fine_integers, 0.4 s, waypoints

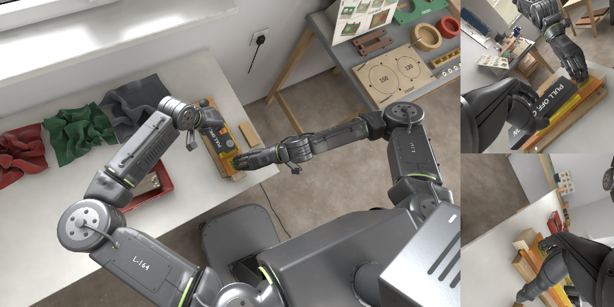R 370 -22 53, 38 8 -92, -13 99 3, 81, tips 12 -10 103, 18 91 103, 3 89 105, -11 90 102, -24 88 86. L 485 87 152, 0 0 -100, -6 100 0, 28, tips 13 -19 104, 17 -60 105, 4 -59 105, -11 -58 102, -23 -56 92. Base. Camera 244 231 866, 20 -23 -95, -36 -92 15
36951,-2158,5275,-1670,27366,812,8060,1222,-1027,10299,1786,9121,10329,329,8947,10513,-1093,8960,10232,-2353,8788,8573,48546,8749,15211,-922,31385,38,2828,1323,-1877,10417,1705,-6007,10509,361,-5925,10497,-1078,-5783,10220,-2300,-5611,9161,0,0,0

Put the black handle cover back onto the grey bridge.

37071,-2248,4642,-1757,27373,376,8060,1219,-1058,10384,2468,8916,10330,328,8918,10516,-1088,8972,10230,-2364,8738,8594,49136,4210,14949,-954,31387,10,1335,1356,-4679,9417,1677,-4312,10009,403,-5148,10266,-976,-5295,10062,-2302,-5587,9160,8,-7,0
